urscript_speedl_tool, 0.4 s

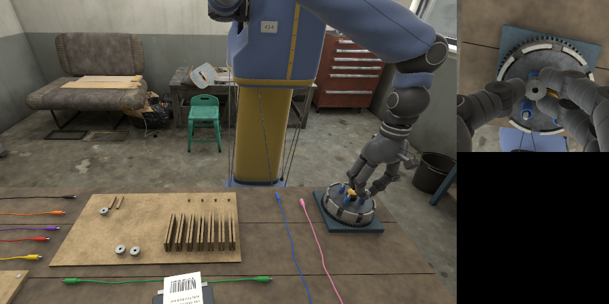R 400 461 488, -1 100 -4, -99 -1 -15, 11, tips 0 -18 176, 15 15 178, -15 15 177. Base. Camera 579, 1 57 82, 100 -1 0

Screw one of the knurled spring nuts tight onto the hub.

speedl(in_tool([0.004, 0.002, 0.001, -0.05, -0.04, 1.93]), a=5)
rq_move(255)
set_thumb([0.000, 0.000, 0.000])
set_index([0.000, 0.000, 0.000])
set_middle([0.000, 0.000, 0.000])
set_base([0.000, 0.000, 0.000])
